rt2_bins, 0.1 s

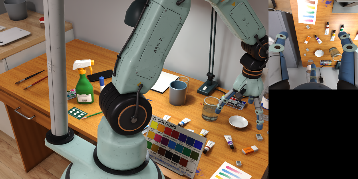R 343 -220 963, 0 0 -100, 50 86 0, 142, tips 0 -82 147, 71 41 147, -71 41 147. Base. Camera -540 -421 1615, 66 50 -56, 59 -80 -1

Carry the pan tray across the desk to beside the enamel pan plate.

0 128 128 128 128 128 128 0 128 128 128 128 128 128 128 128 128 131 121 129
